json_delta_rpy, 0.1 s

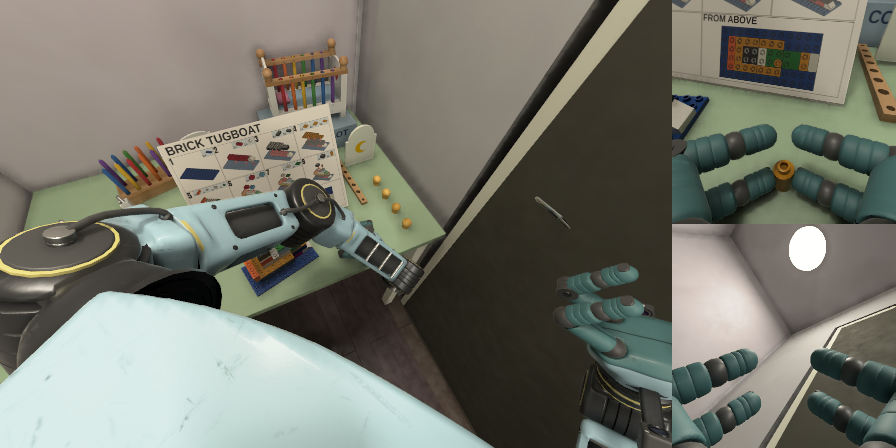R 298 -166 469, 16 50 85, -1 -86 51, 34, tips 19 -25 109, 19 25 109, -19 25 110, -19 -25 110. L 462 192 23, 36 87 -34, 92 -39 0, 9, tips 19 13 109, 19 -13 109, -19 -13 109, -19 13 109. Base. Head 29 57. Camera 112 33 661, 47 26 -84, 48 -88 0

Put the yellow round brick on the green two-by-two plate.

{"left": {"grip": 0.23, "thumb": {"thumb_x": 0.0, "thumb_y": 4.4, "thumb_z": 0.0}, "index": {"index_x": 0.0, "index_y": -4.4, "index_z": -0.1}, "middle": {"middle_x": 0.0, "middle_y": -5.3, "middle_z": 0.4}, "ring": {"ring_x": 0.0, "ring_y": 5.0, "ring_z": 0.5}}}
